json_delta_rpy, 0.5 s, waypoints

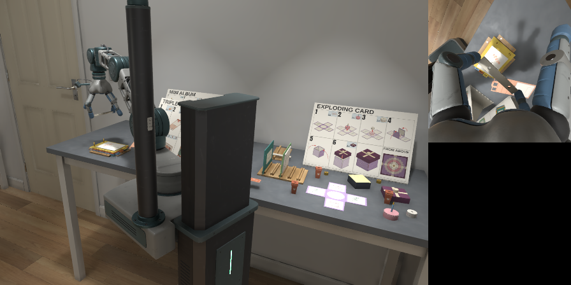R 702 -92 187, -1 0 -100, 25 -97 0, 108, tips 0 -63 158, 119 0 142, 0 64 158, -118 0 143. Base. Camera -678 553 557, 66 -68 -33, -71 -70 3

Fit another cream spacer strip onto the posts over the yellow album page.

{"arm": {"position": {"x": 21.8, "y": 18.2, "z": -108.9}, "rotation": {"roll": -0.3, "pitch": -0.6, "yaw": 5.3}, "grip": 0.58, "thumb": {"thumb_x": 0.0, "thumb_y": 1.2, "thumb_z": 0.1}, "index": {"index_x": -0.3, "index_y": 0.0, "index_z": -0.5}, "middle": {"middle_x": 0.0, "middle_y": -2.0, "middle_z": 0.0}, "ring": {"ring_x": -0.5, "ring_y": 0.0, "ring_z": -0.5}}}
